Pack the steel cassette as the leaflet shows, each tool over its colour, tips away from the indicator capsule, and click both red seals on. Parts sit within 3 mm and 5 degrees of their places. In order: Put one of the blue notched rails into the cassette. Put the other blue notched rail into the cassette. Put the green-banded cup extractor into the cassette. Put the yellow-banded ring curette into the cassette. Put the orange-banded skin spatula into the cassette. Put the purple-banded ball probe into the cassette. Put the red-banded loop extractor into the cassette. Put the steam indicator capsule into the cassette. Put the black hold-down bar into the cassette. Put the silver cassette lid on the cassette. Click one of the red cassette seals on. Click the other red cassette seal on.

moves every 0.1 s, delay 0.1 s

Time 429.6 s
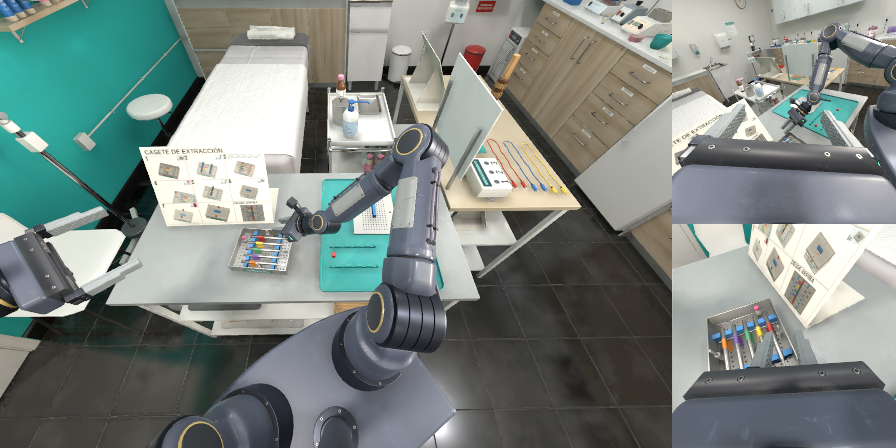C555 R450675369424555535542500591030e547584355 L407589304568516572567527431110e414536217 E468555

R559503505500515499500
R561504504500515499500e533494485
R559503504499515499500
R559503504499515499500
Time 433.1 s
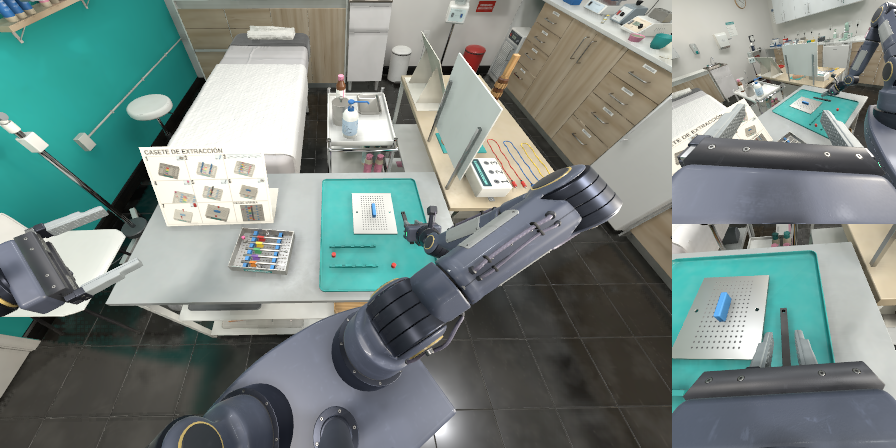C555 R569686381493561579600500509030e596576315 L406588304568516572567527431110e413536217 E468555

R499515507
R500514503
R500513500
R500508499
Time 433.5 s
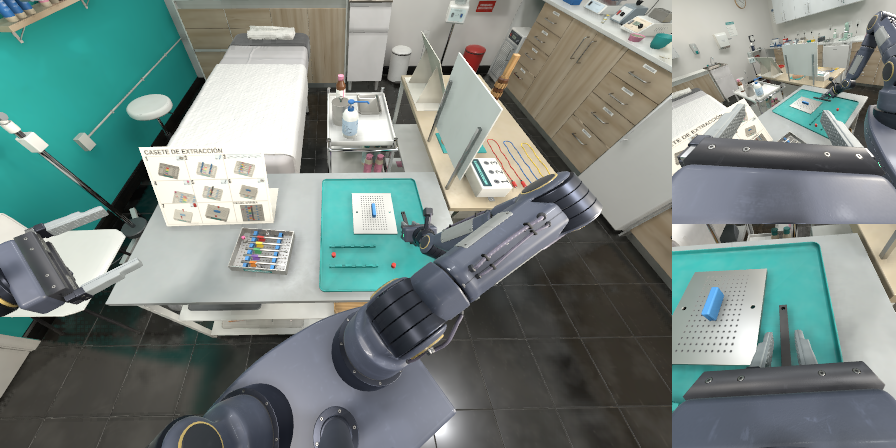C555 R569692384493561579600500509030e598584319 L406588304568516572567527431110e413536217 E468555

R499504499
hold
R500500499
R500500499500500500470
hold
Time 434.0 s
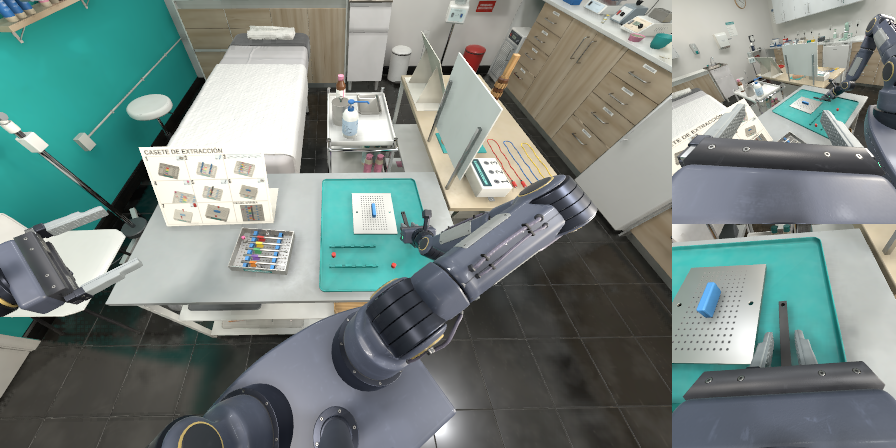C555 R569694384493561579600500509030e598586320 L406588304568516572567527431110e413536217 E468555

hold
hold
hold
hold
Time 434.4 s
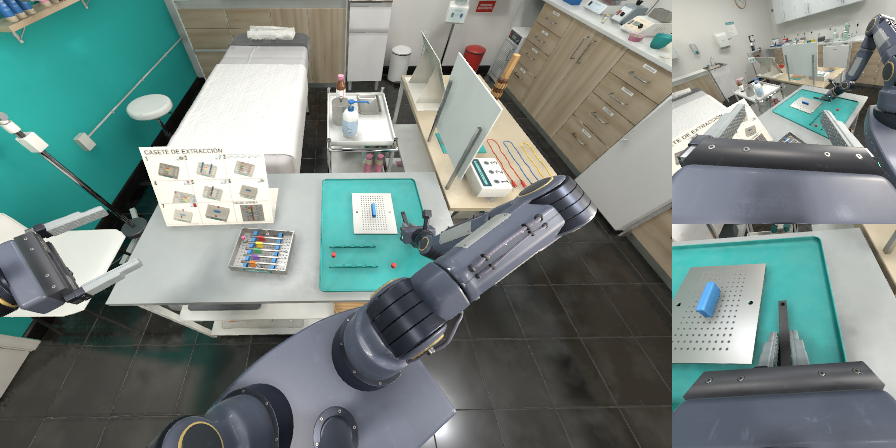C555 R569694383493562579600500509014e598586320 L406588304568516572567527431110e413536217 E468555

hold
hold
R500488499
R499475499
R494463498
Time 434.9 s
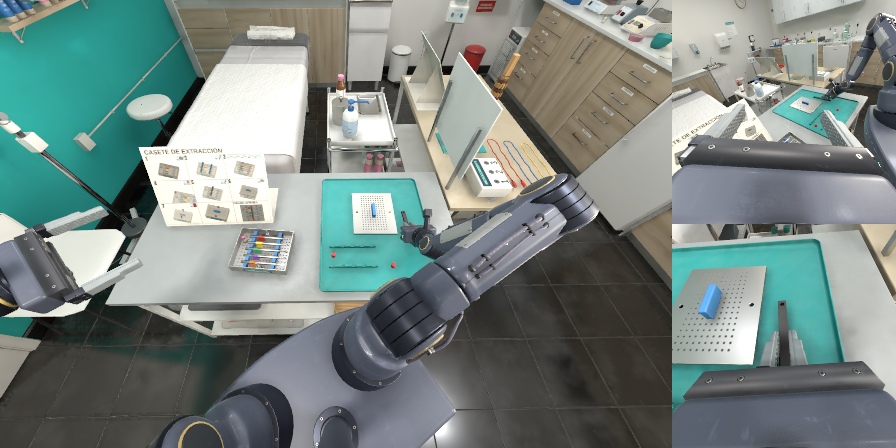C555 R568691383493561579600500509013e598585319 L406588304568516572567527431110e413536217 E468555

R486461496500501500500
R471465494
R459476491500502500500
R450487490e477493525
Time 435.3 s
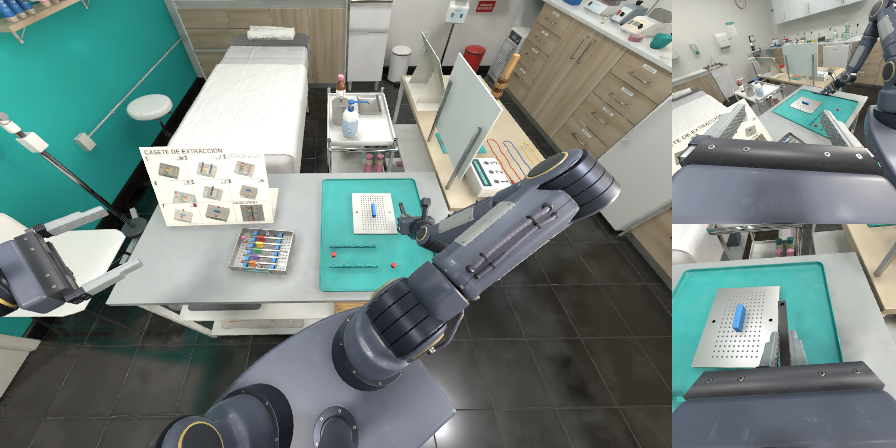C555 R560677382494562579600500508013e592571317 L406588304568516572567527431110e413536217 E468555

R446494489500502500500e478504532
R445498489e479513535
R446499488500502501500e477519536
R445499488501502500500
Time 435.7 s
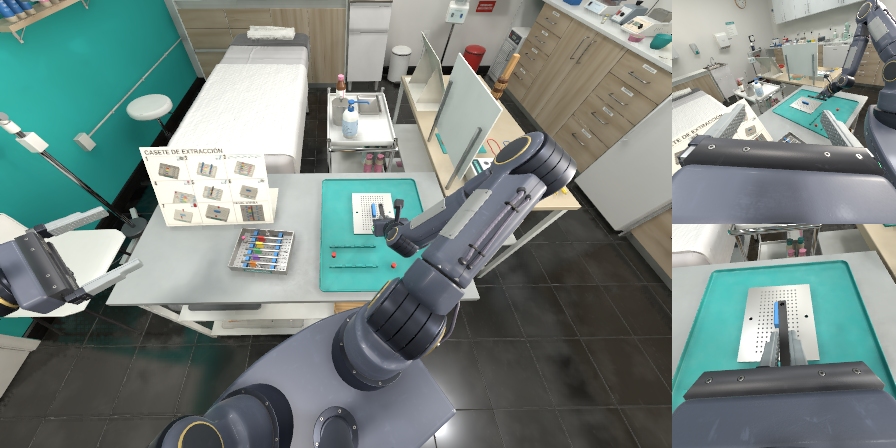C555 R539675377496562579600500505013e583571329 L406589304568516572567527431110e413536217 E468555

R446499488500502500500
R445500487500502500500
R446499488500502500500
R446499488500502500500
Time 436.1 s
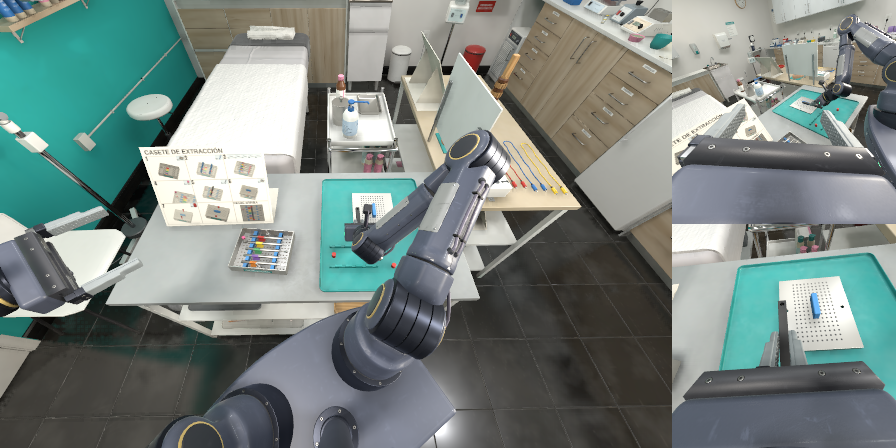C555 R517675372498562579600500502013e570581345 L406589304568516572567527431110e414536217 E468555

R445499488500502500500
R445500488500502500500
R444500488501502500500
R445499488501502501500
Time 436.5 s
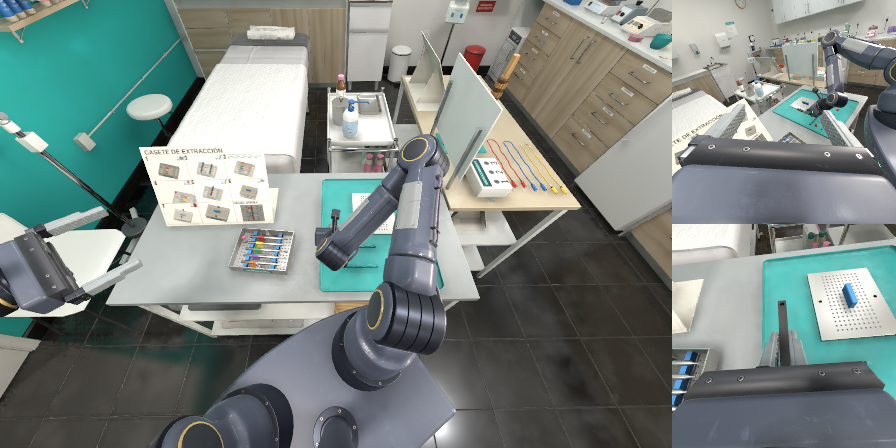C555 R494675368501562579600500499013e549592357 L407589304568516572567527431110e414536217 E468555

R446499489500502501500
R446499489
R446499488500502500500
R445499488
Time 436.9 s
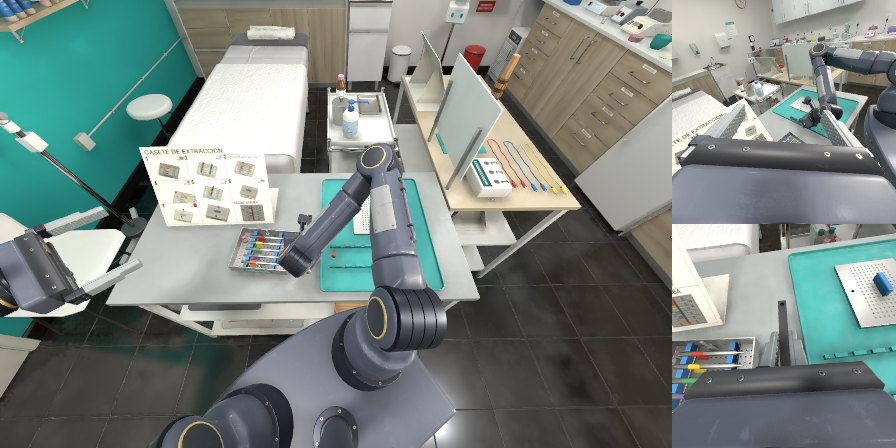C555 R472675363502562579600500497013e526600360 L407589304568516572567527431110e414536217 E468555

R446499488500502500500
R446500488e445501484
R447500489500501501500e448497481
R450502490500501501500e456504482
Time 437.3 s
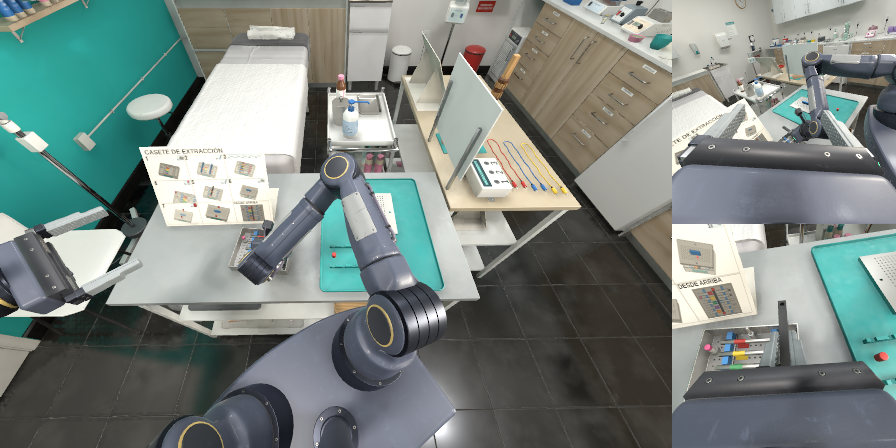C555 R450675358505561579600500494013e504604356 L407589304568516572567527431110e414536217 E468555

R458507490500501501500
R472510494
R486512497
R496509499500500500500
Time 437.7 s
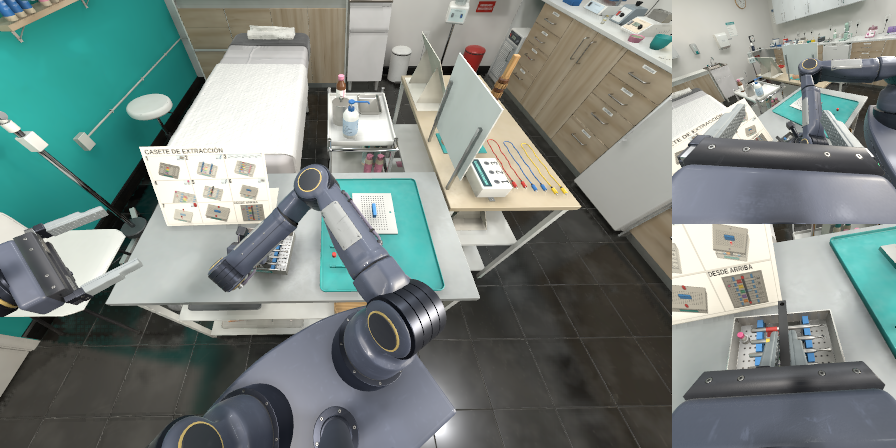C555 R435678355506561579600500492013e489607350 L407589304568516572567527431110e414536217 E468555

R500505499
hold
hold
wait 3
R502499501
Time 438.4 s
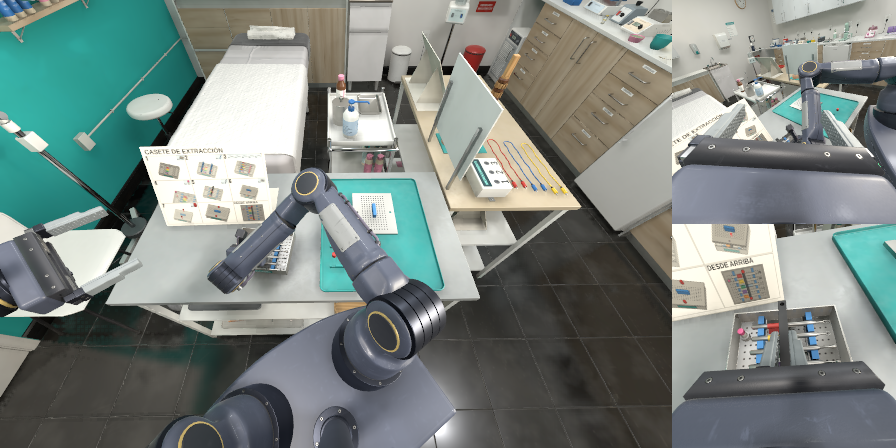C555 R434680355506561579600500492013e487609349 L407589304568516572567527431110e414536217 E468555

hold
R502499500
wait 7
R502501500
R502503500
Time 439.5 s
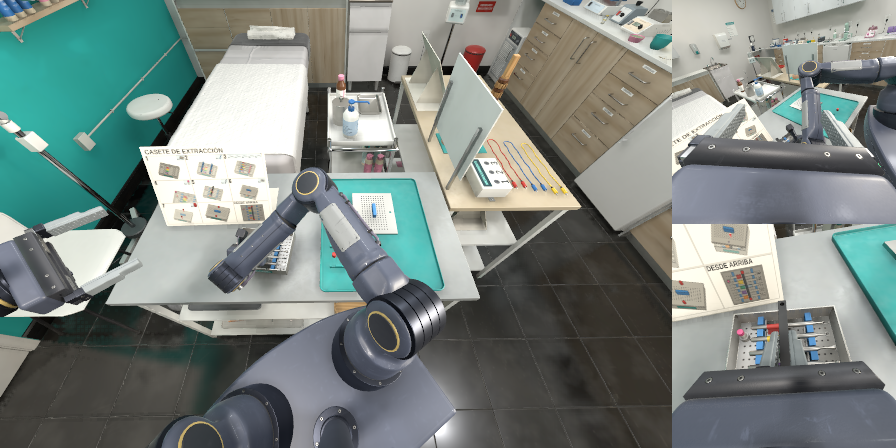C555 R434680355506561579600500492013e487609349 L407589304568516572567527431110e414536217 E468555

R501506499
R501508499
R501510499
R501511500
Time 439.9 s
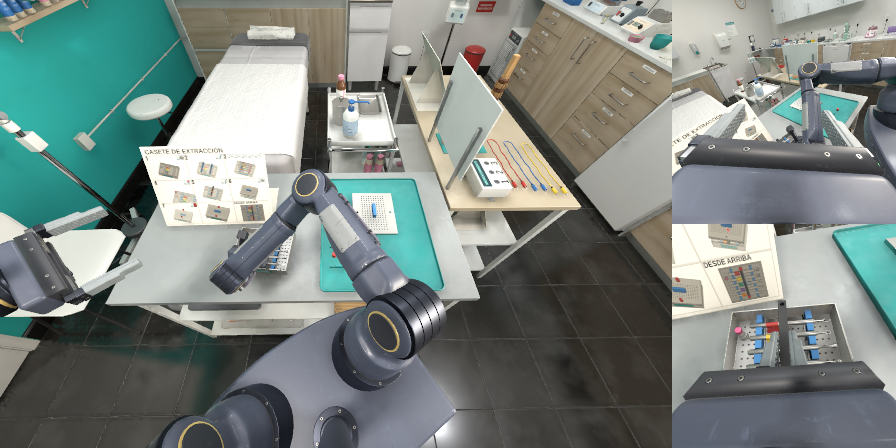C555 R434683355506561579600500492013e487610349 L407589304568516572567527431110e414536217 E468555

R501511500
R501509500
R501506500
R501503500
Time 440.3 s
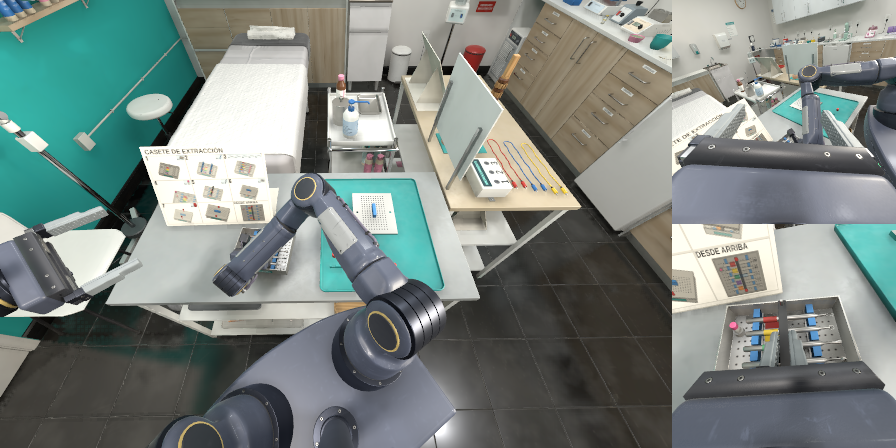C555 R434687355506561579600500492013e486613349 L407589304568516572567527431110e414536217 E468555

hold
hold
R501500499500501500510
R501499499500501500508
